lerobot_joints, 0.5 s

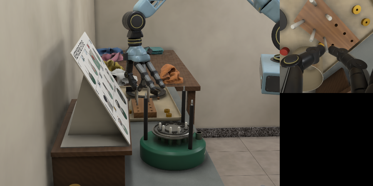R joints 29 45 44 107 -38 48 -114, 680 51 922, -6 3 -100, -86 51 7, 5, tips 0 -15 176, 30 122 160, 0 14 179, -30 125 157. Torso joints 523. Base. Camera 241 1598 1369, 25 -92 -29, -96 -27 0
{"j1.pos": 29.1, "j2.pos": 44.7, "j3.pos": 44.3, "j4.pos": 107.4, "j5.pos": -38.1, "j6.pos": 47.8, "j7.pos": -114.3, "grip.pos": 4, "thumb_x.pos": 0.0, "thumb_y.pos": -14.8, "thumb_z.pos": 176.1, "index_x.pos": 30.3, "index_y.pos": 121.8, "index_z.pos": 159.7, "middle_x.pos": 0.0, "middle_y.pos": 13.9, "middle_z.pos": 178.6, "ring_x.pos": -30.3, "ring_y.pos": 124.8, "ring_z.pos": 156.8, "t1.pos": 522.6, "forward.pos": 0.0, "left.pos": 0.0, "turn_left.pos": 0.0}

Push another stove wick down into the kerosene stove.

{"j1.pos": 29.1, "j2.pos": 44.7, "j3.pos": 44.3, "j4.pos": 107.4, "j5.pos": -38.0, "j6.pos": 47.9, "j7.pos": -114.3, "grip.pos": 0, "thumb_x.pos": 0.0, "thumb_y.pos": -7.9, "thumb_z.pos": 173.1, "index_x.pos": 30.3, "index_y.pos": 112.9, "index_z.pos": 166.4, "middle_x.pos": 0.0, "middle_y.pos": 1.6, "middle_z.pos": 173.6, "ring_x.pos": -30.3, "ring_y.pos": 114.2, "ring_z.pos": 164.7, "t1.pos": 522.6, "forward.pos": 0.1, "left.pos": 0.0, "turn_left.pos": 0.0}
